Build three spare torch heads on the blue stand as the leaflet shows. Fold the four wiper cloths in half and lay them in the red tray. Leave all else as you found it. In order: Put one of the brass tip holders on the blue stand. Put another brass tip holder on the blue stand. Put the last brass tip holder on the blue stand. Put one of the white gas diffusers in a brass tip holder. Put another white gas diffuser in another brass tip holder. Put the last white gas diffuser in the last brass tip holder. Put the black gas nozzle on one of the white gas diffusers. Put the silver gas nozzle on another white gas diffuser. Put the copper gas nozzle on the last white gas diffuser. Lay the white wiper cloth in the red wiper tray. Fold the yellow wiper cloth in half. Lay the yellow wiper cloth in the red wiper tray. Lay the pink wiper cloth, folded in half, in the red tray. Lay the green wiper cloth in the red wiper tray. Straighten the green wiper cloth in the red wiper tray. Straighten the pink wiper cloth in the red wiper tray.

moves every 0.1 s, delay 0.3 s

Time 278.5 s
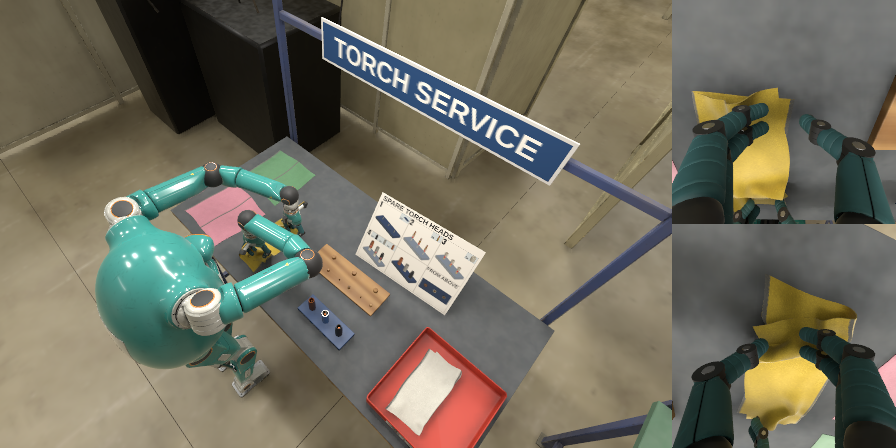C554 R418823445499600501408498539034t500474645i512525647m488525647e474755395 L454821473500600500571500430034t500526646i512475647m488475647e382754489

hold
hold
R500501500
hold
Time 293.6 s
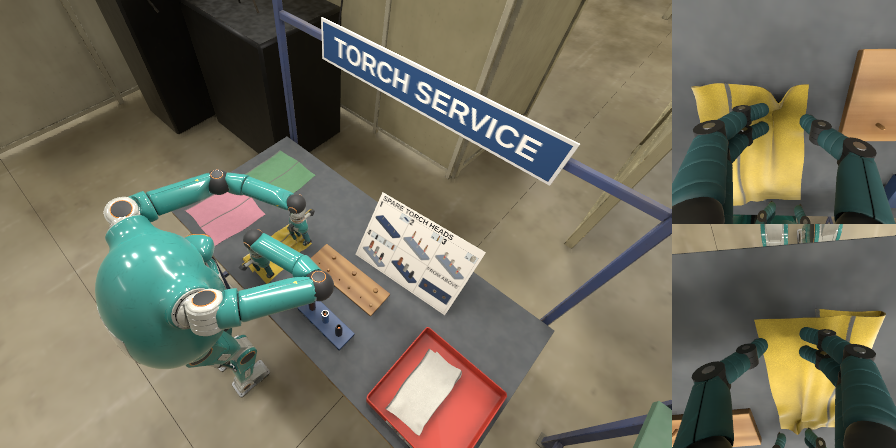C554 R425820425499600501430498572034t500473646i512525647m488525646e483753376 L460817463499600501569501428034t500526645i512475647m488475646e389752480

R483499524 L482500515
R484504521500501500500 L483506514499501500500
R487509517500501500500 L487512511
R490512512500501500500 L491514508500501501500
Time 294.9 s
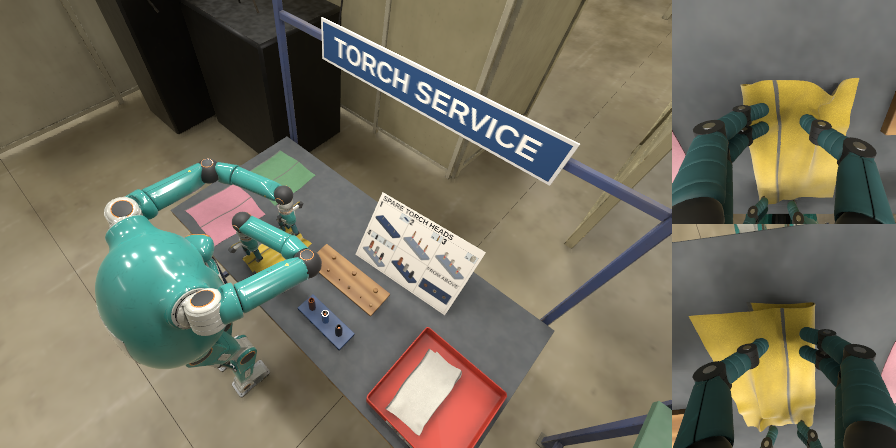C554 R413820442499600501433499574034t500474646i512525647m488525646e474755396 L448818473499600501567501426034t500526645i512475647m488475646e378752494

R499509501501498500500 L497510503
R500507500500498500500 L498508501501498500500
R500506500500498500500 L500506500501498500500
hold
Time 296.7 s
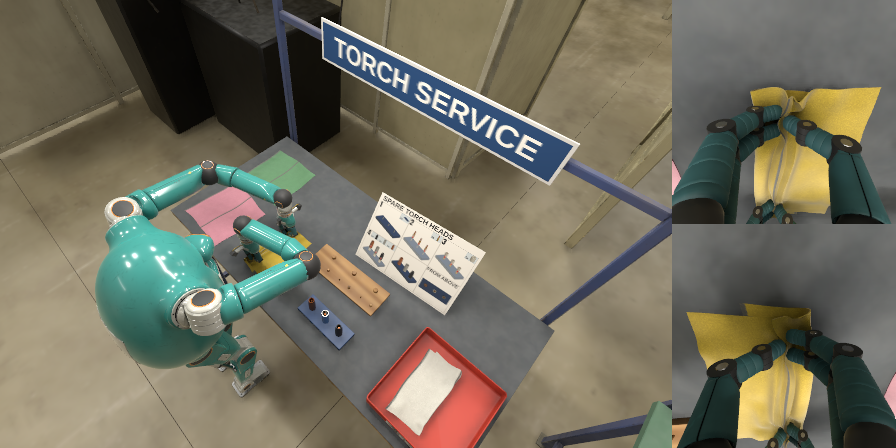C554 R413826442499600501429498571000t500493641i512510644m488509643e473759396 L446824474499600501571502429001t500508641i512491643m488490644e376755494

Ri500501501
Rt500498501i500501501 Lt500507501i500493501m500493501
Lt500507501
hold
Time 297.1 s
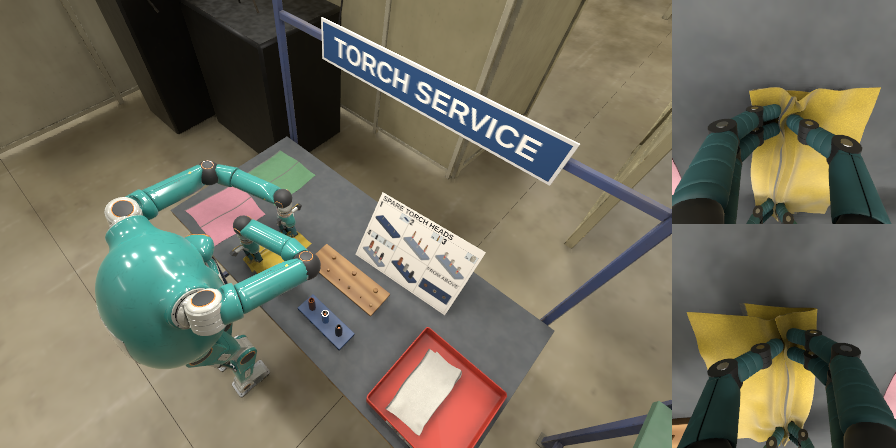C554 R413826442499600501429498571004t500490643i512511645m488511645e473759396 L446824474499600501571502429006t500512644i512489645m488489646e376755494

Rt500499501i500501500 Lt500504501i500496501
Li500497501m500499500
hold
Li500497501
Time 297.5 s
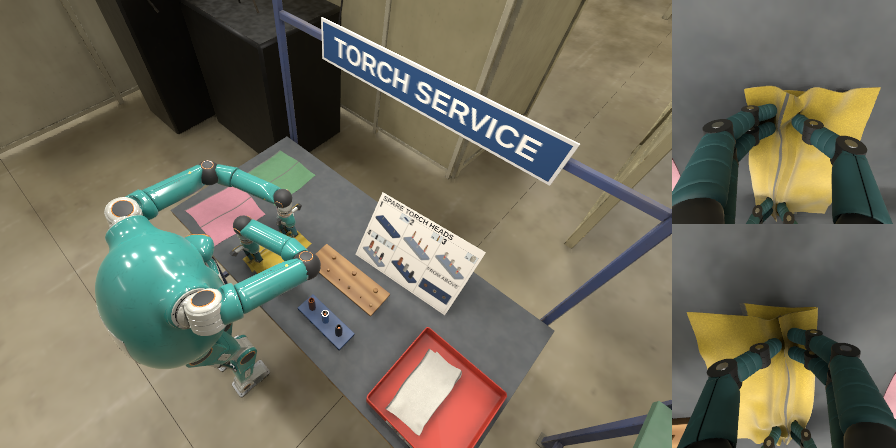C554 R413826442499600501429498571006t500489644i512512646m488512646e473759396 L446824474499600501571502429017t500518645i512484646m488483646e376755494

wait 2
Rt500503499i500497500m500497500 Lt500496500i500504500m500505500
Rt500511495i500491497m500491497 Lt500495500
Rt500519490i500484493m500485493 Lt500495500i500505500
Rt500520489i500483492m500483492 L500501500t500495500i500505500m500505500
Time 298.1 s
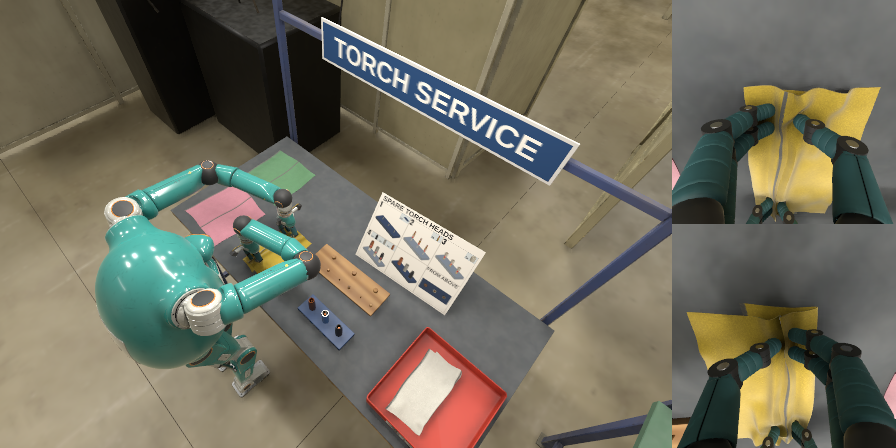C554 R413826442499600501429498571007t500488645i512513646m488512646e473759396 L446824474499600501571502429020t500519645i512482646m488482646e376755494

Lt500495500i500505500m500505500
Lt500495500i500505500m500505500
Lt500495500i500505500m500505500
Lt500495500i500506500m500505500
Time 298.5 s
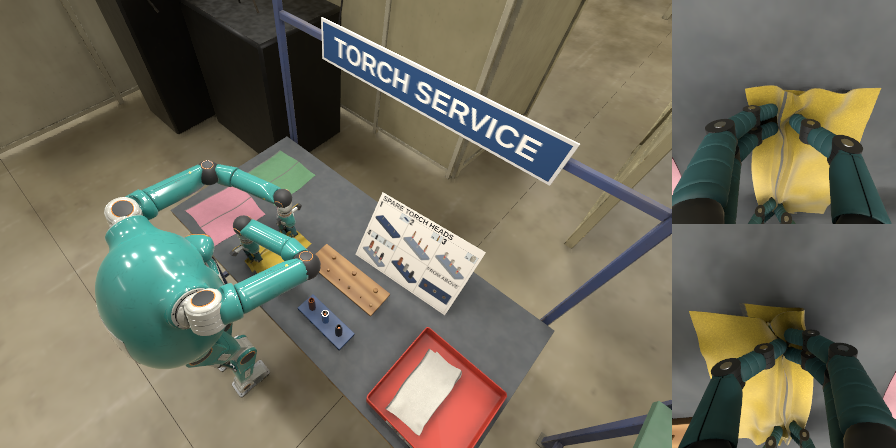C554 R413826442499600501429498571000t500495642i512508645m488507645e473759396 L446824474499600502571502429009t500513646i512487647m488488647e376755494

Lt500494500i500506500m500506500
Lt500494500i500506500m500506500
Lt500498499i500502499m500507499
Lt500493497i500506498m500506498
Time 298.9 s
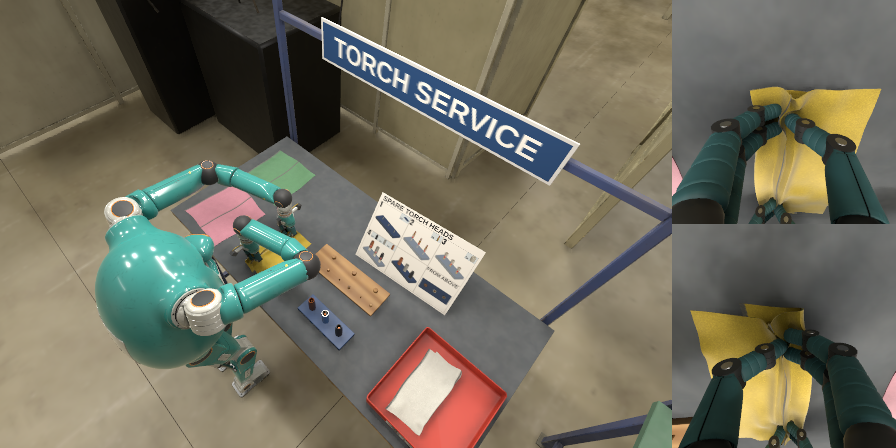C554 R413826442499600501429498571000t500495642i512508645m488507645e473759396 L446824474499600502571502429001t500509646i512490647m488492647e376754494

Lt500483491i500514494m500514493
Lt500474485i500520490m500520489
R501499500 L500501500t500471483i500523489m500523488
R501497500 L500498500
R500494500t500517490 L500494500i500522489
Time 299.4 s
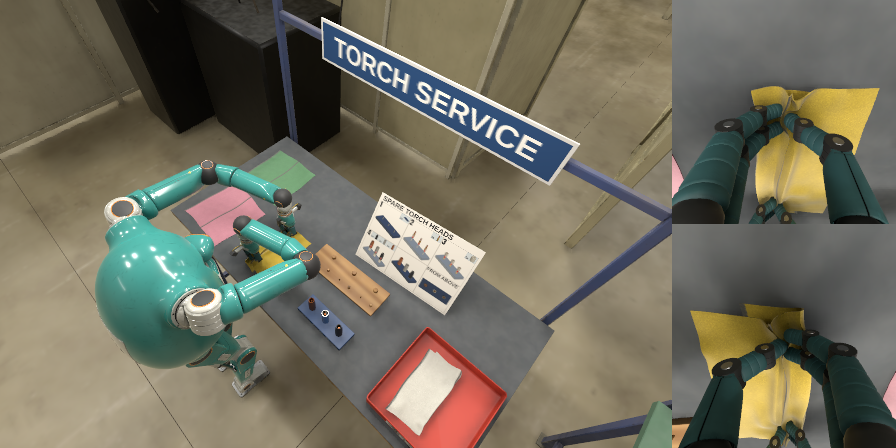C554 R413826442499600501429498571000t500495642i512508645m488507645e473759396 L446824474499600502571502429000t500508647i512492647m488493648e376754494

R500491500i500485493 L500491501
R500489500 L500489501
R500487500e501489501 L499487501
R499485500e501488501 L499485501t500473484
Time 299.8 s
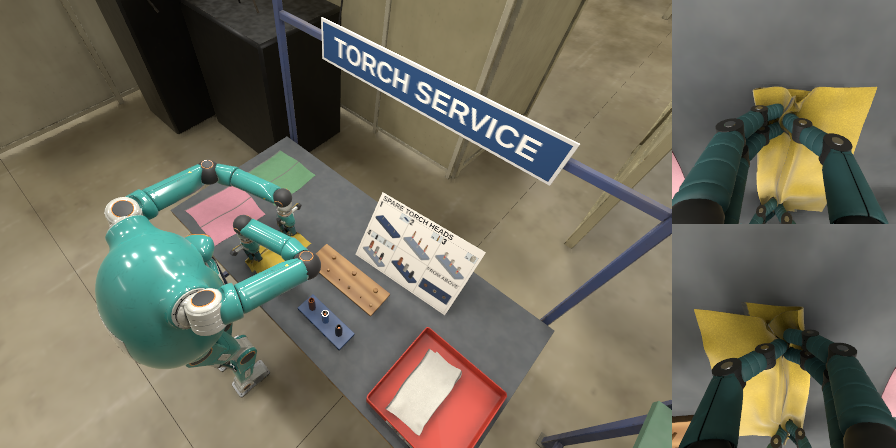C554 R413824442499600501429498571000t500495642i512508645m488506645e473757396 L446822474499600502570502429000t500507646i512492647m488494648e376753495

R499483500e501488501 L499483501
R500481500 L499481501
R500479500 L499479501
R500476500 L500477501
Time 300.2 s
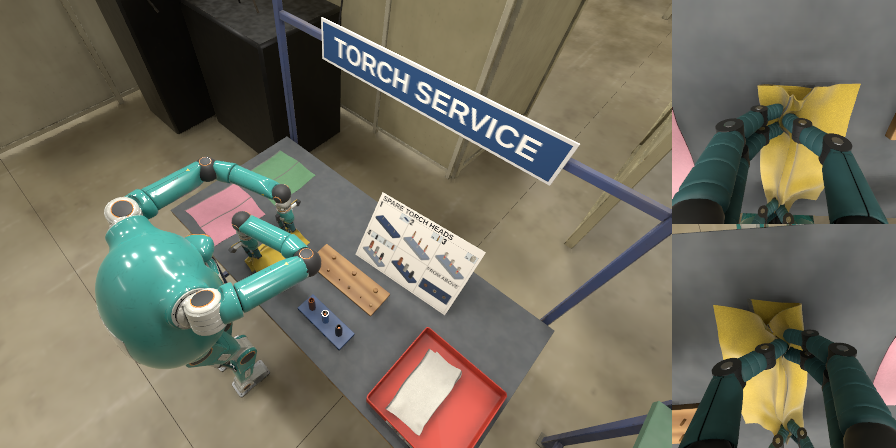C554 R413819442499600502429498571000t500495642i512507645m488506645e473754397 L446817475499600502571502429000t500507646i512492647m488494648e375751496

R500475500 L500475501
R500474500 L500474500
R499473499 L500473500
R499473499 L500473501
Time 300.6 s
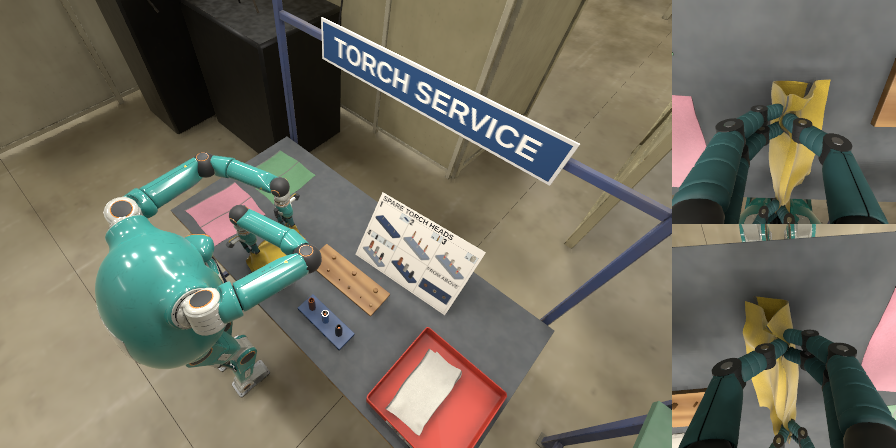C554 R413809442499600501429498571000t500495642i512507645m488506645e474748397 L445808475499600502571502429000t500507646i512492647m488494648e375746497

R500475500 L500475500
R500477500 L501477500
R500479500 L501479500
R500484500500500501500 L500484501
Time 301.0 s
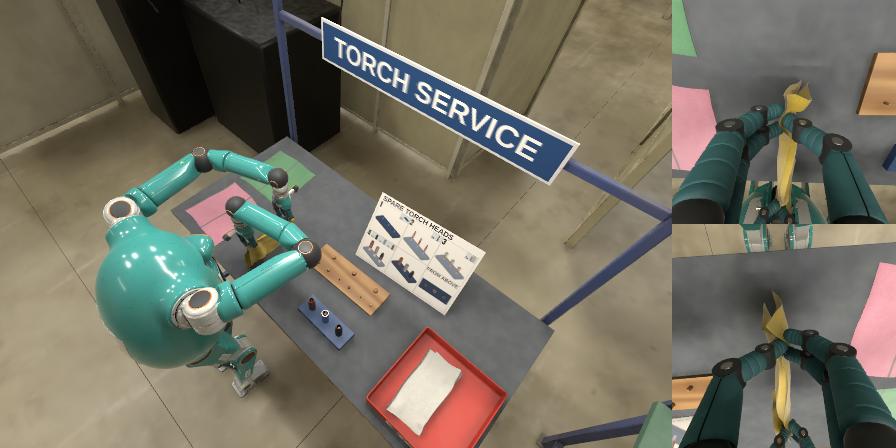C554 R413796442499600502429498571000t500495642i512507645m488506645e474739397 L445794475499600502571502429000t500507646i512492647m488494648e375738497

R500492500 L500492501
hold
hold
hold
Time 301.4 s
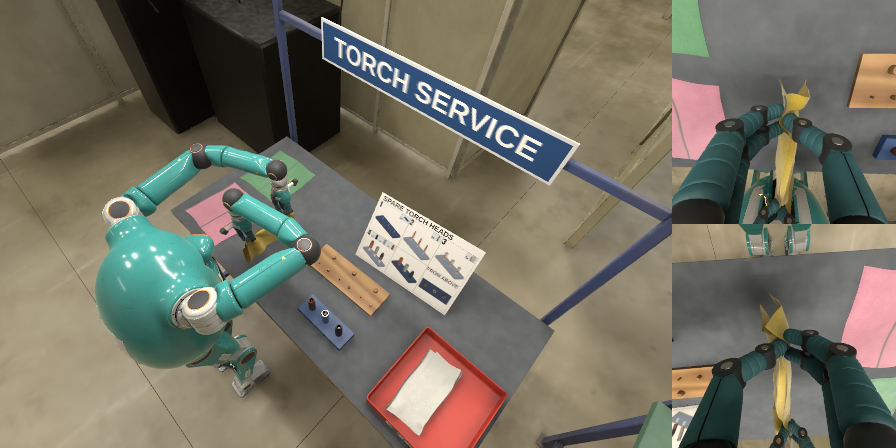C554 R413788442498600502429498571000t500495642i512507645m488506645e474736396 L445786475499600502571502429000t500507646i512492647m488494648e375734496

hold
hold
hold
hold
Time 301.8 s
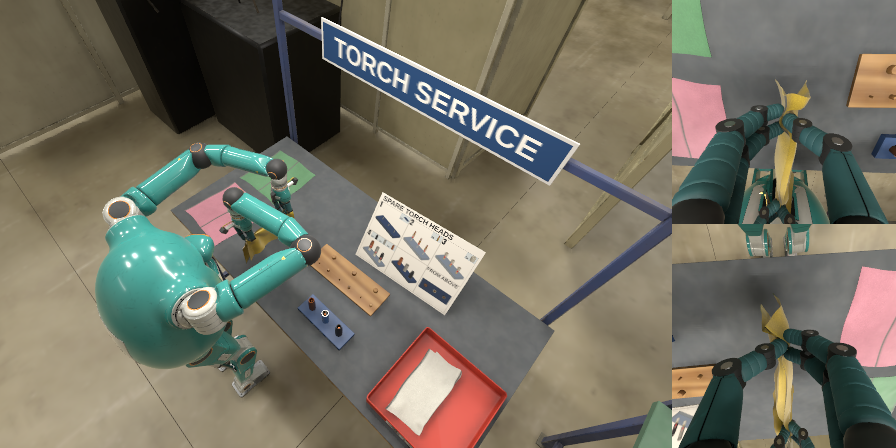C554 R413788442498600502429498571000t500495642i512507645m488506645e474736396 L445786475499600501571502429000t500507646i512492647m488494648e375734496

hold
hold
hold
hold
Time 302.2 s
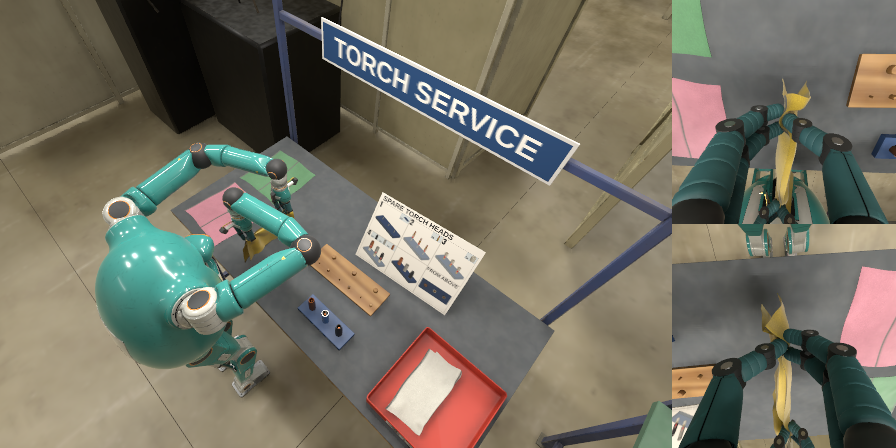C554 R413788442498600502429498571000t500495642i512507645m488506645e474736397 L445786475499600501571502429000t500507646i512492647m488494648e375734496

hold
hold
R502489497 L503489498
R505478494 L506478495
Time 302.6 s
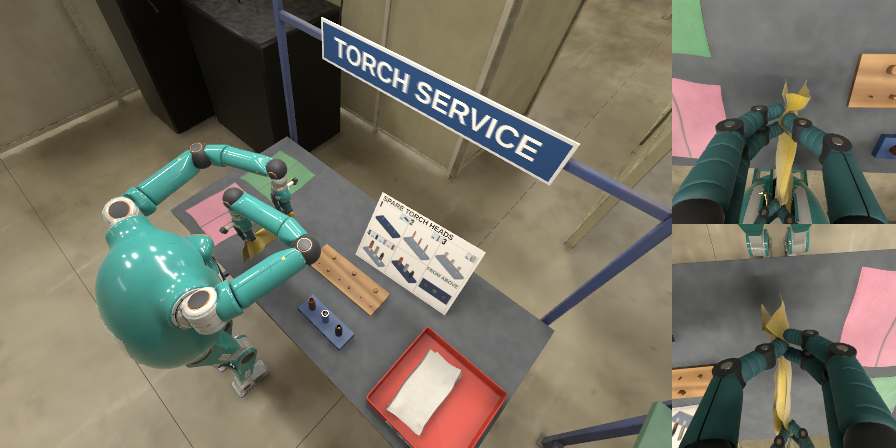C554 R413788442498600501429498571000t500495642i512507645m488506645e474736397 L445786475499600501571502429000t500507646i512492647m488494648e375734496

R508474491 L509474491500500500500
R510476490 L510476490
R512478488 L512478489
R512480487 L513480487
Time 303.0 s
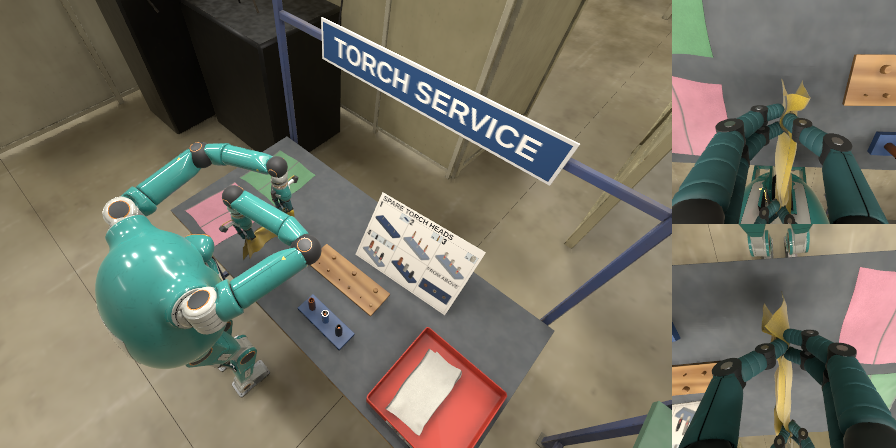C554 R415782441498600502429498571000t500495642i512507644m488506645e475731394 L447780474499600501571502429000t500507646i512492647m488494648e377730493

R513482485 L514482485
R514484483 L515484483
R516486481 L516486482
R515489481e508492476 L515489483
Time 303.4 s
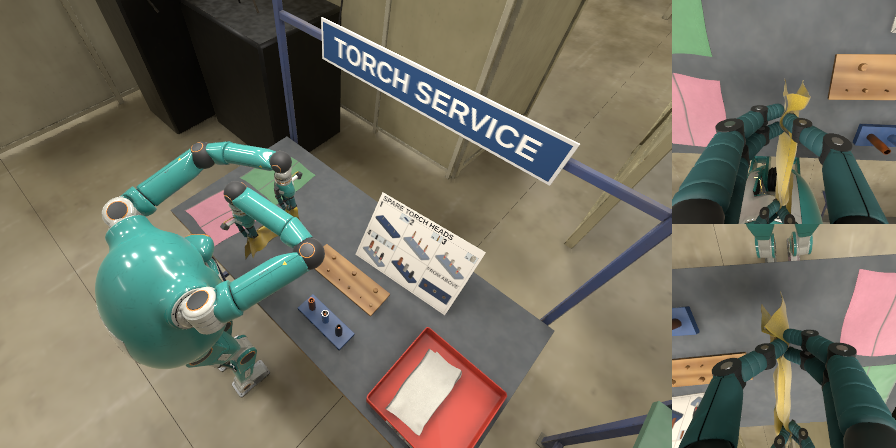C554 R420772436498600502429498571000t500495642i512507644m488506645e478727386 L452771468499600501571502429000t500507646i512492647m488494648e383725486

R509494489e504494485 L510494489
R502498497
hold
hold
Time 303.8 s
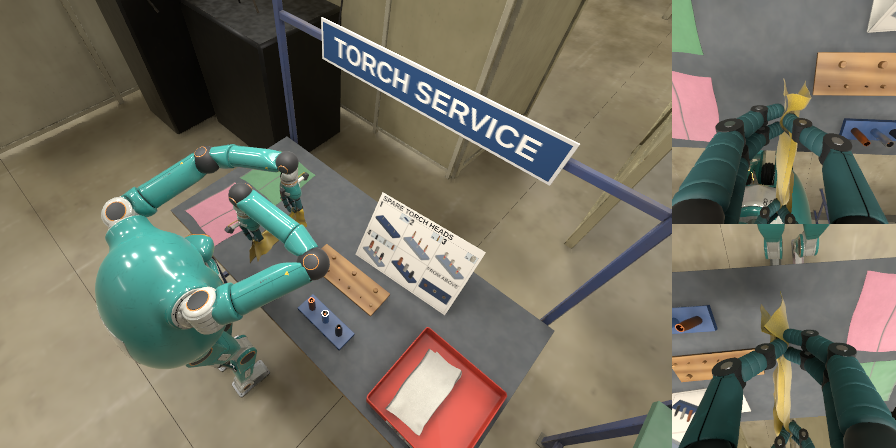C554 R426767428498600502430498571000t500495642i512507644m488506645e481724377 L458765460499600501571502429000t500507646i512492647m488494648e389723477

hold
hold
hold
R500500500 B500499500
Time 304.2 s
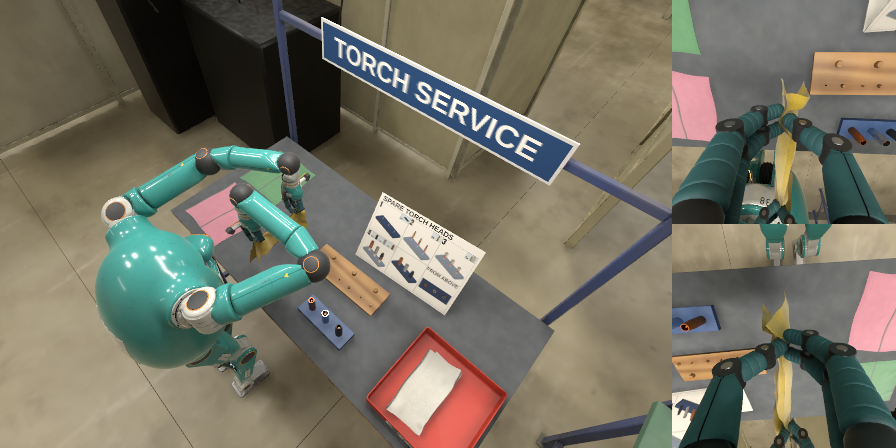C554 R426767428498600501429498571000t500495642i512507644m488506645e481724377 L459765460499600501571502429000t500507646i512492647m488494648e389722477

B500497500
B500494500
B500492500
B500490500
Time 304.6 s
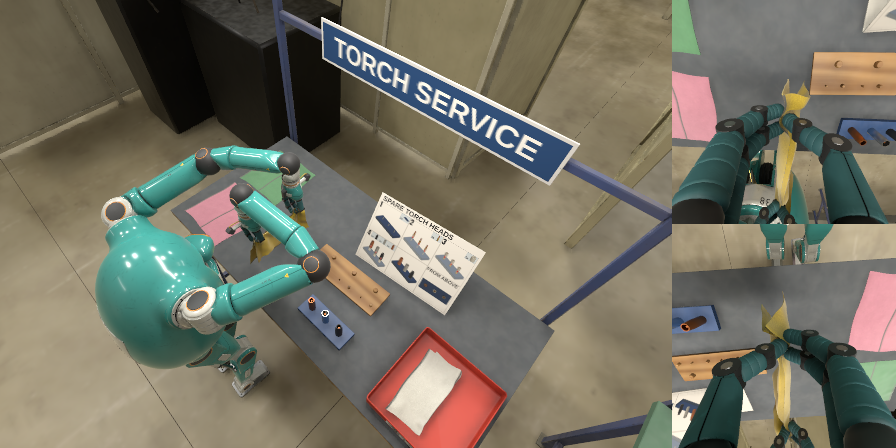C554 R426767428498600501429498571000t500495642i512507644m488506645e481724377 L459765460499600501571502429000t500507646i512492647m488494648e389722477

B500488500
B500487500
B500485500
B500482500
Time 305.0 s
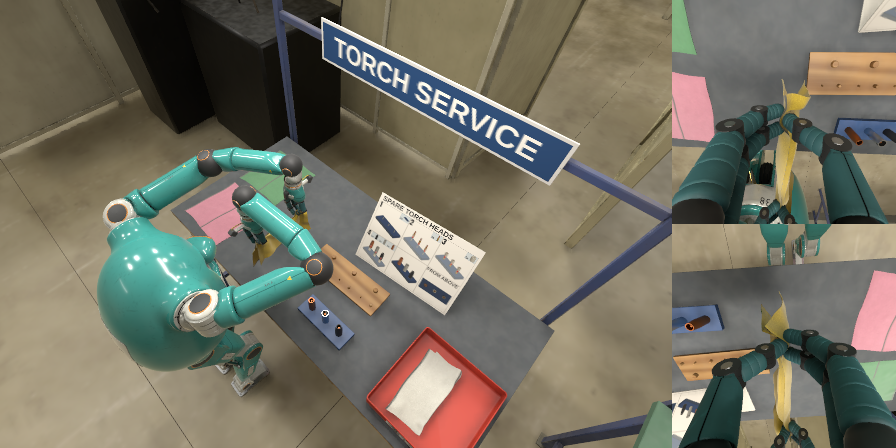C554 R429767425498600501429498571000t500495642i512507644m488506645e485724373 L462765457499600501571502429000t500507646i512492647m488494648e392722474

B500480500
B500478500
B500477500
B500475500
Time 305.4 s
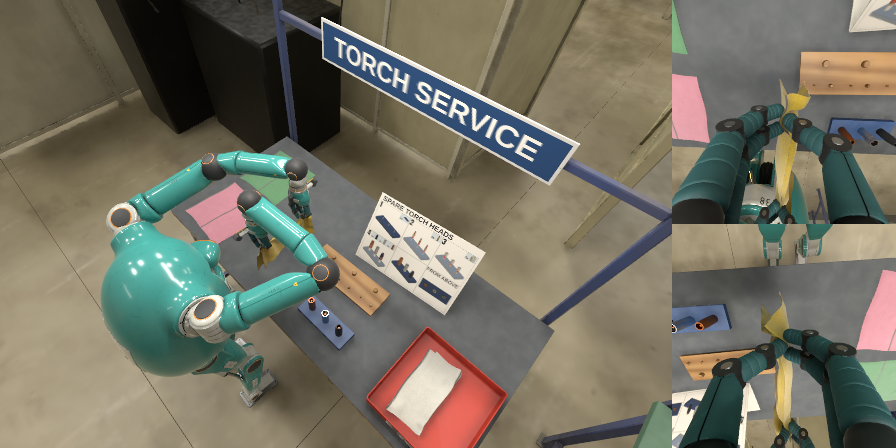C554 R433767421498600501429498571000t500495642i512507644m488506645e488724370 L466765453499600501571501429000t500507646i512492647m488494648e396722470

B500474500
B500472500
B500470500
B500469500
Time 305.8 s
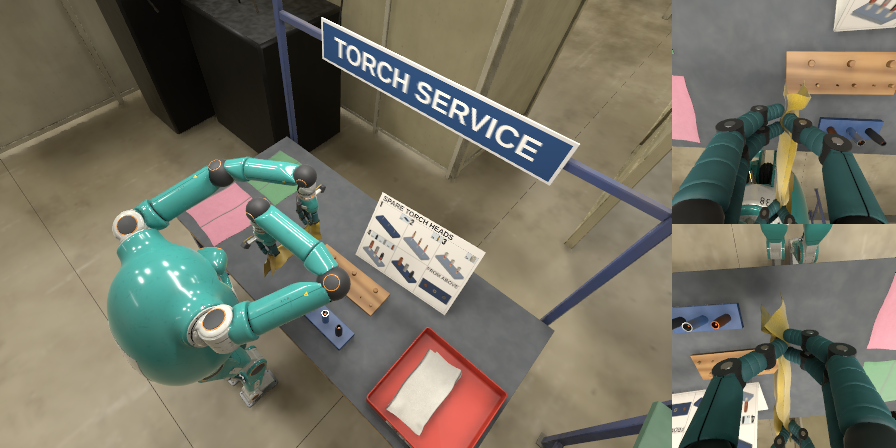C554 R441767413498600501429498571000t500495642i512507644m488506645e496724363 L473765446499600501571501429000t500507646i512492647m488494648e403722463

B499468500
B499466500
B500465500
B500465500
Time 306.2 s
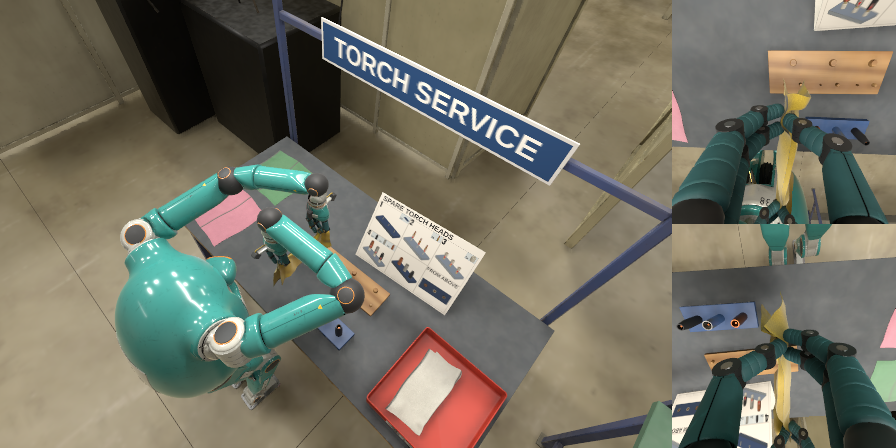C554 R452767403498600501429498571000t500495642i512507644m488506645e507724351 L484765436499600501571502429000t500507646i512492647m488494648e415722451

B500464500
B500463500
B500462499
B500461499
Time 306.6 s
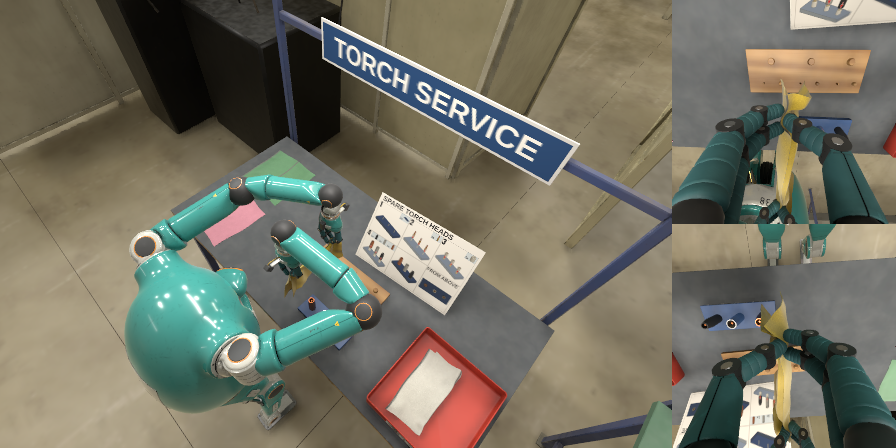C554 R461767393498600501429498571000t500495642i512507644m488506645e516724343 L493765426499600501571502429000t500507646i512492647m488494648e423722443

B500461500
B500460500
B500460500
B500460500
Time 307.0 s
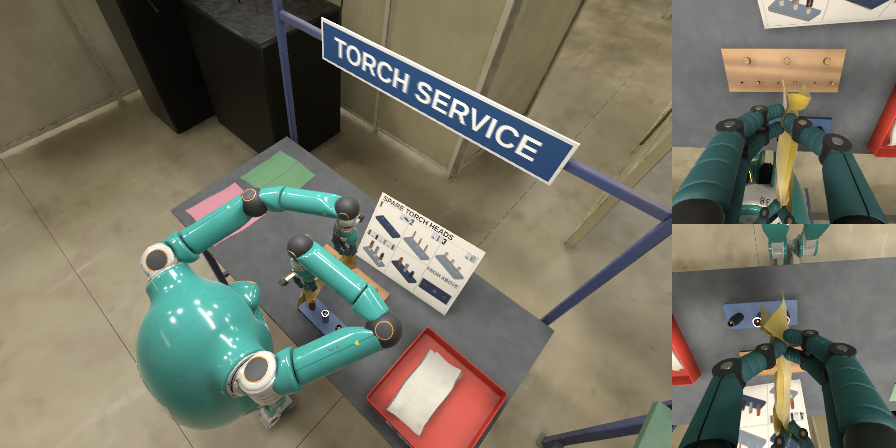C554 R475767380498600501430498571000t500495642i512507644m488506645e531724328 L507765412499600501570502429000t500507646i512492647m488494648e438722428

B500460500
B500460500
B499461500
B499461500
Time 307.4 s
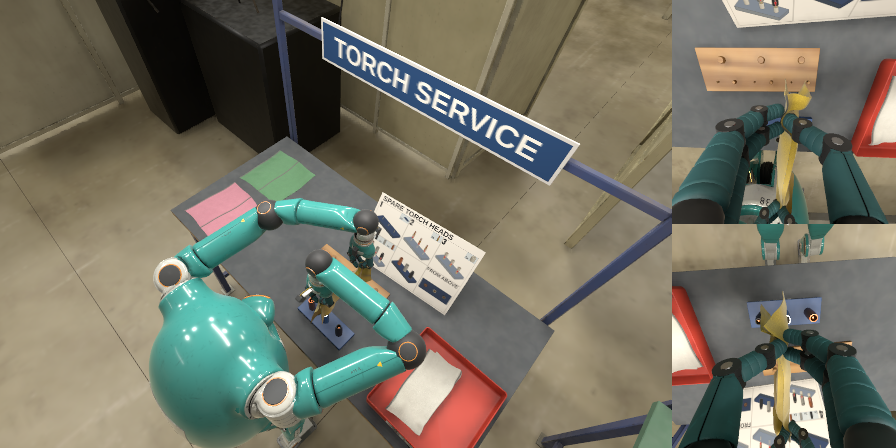C554 R487767367498600501430498571000t500495642i512507644m488506645e543724315 L520765400499600501570502429000t500507646i512492647m488494648e451722415

B500461500
B500462500
B500463500
B500463500
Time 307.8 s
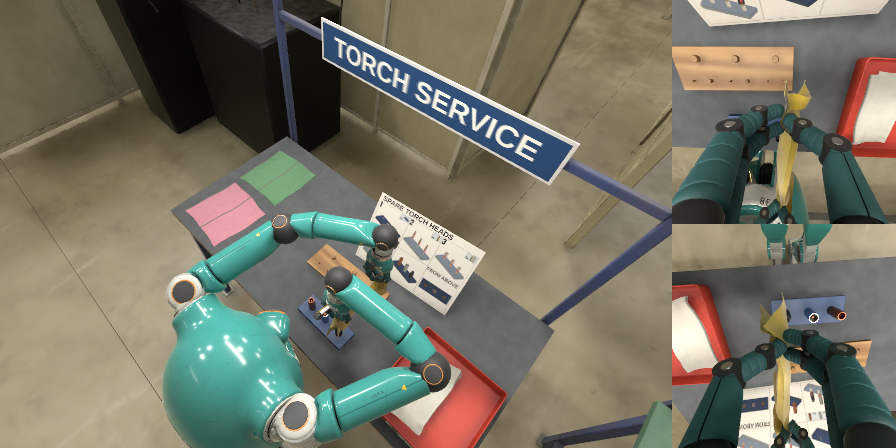C554 R499767355498600501430498571000t500495642i512507644m488506645e556724303 L532765388499600501571502429000t500507646i512492647m488494648e463722403

B500464500
B500465500
B500466500
B500468500
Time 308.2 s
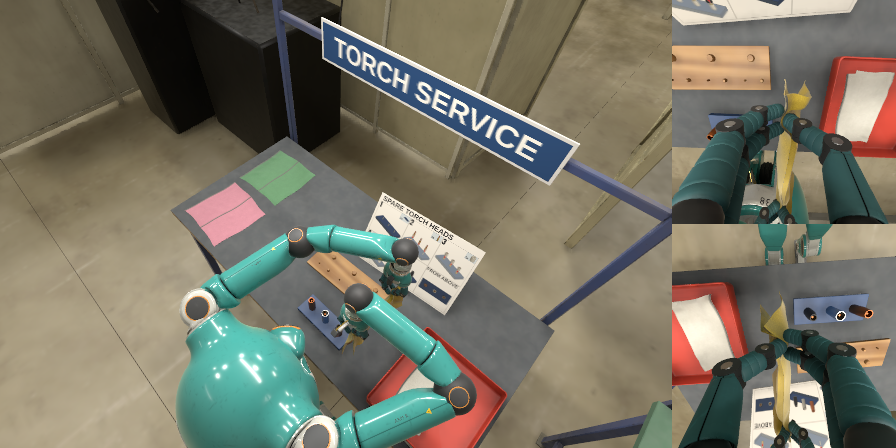C554 R511767344498600501430498571000t500495642i512507644m488506645e567724291 L544765376499600501571502429000t500507646i512492647m488494648e475722391

B500469500
B500470500
B500471500
B500473500
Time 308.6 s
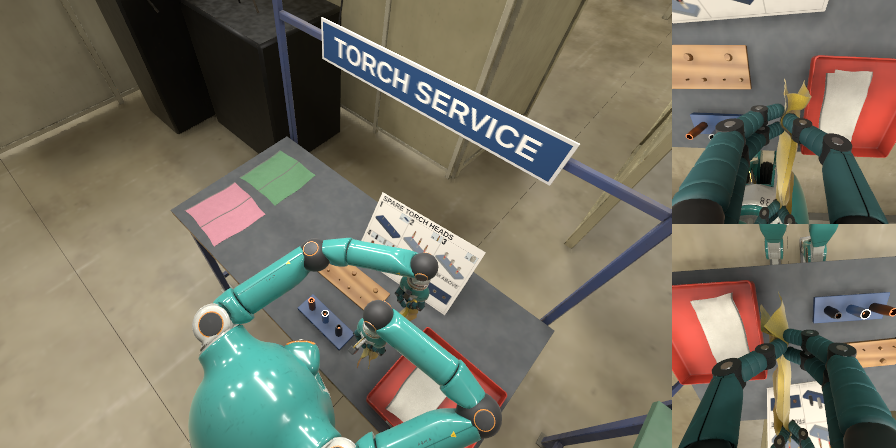C554 R522767333498600501430498571000t500495642i512507644m488506645e578724281 L554765366499600501570502429000t500507646i512492647m488494648e485722381

B500474500
B500476500
B500478500
B499480499
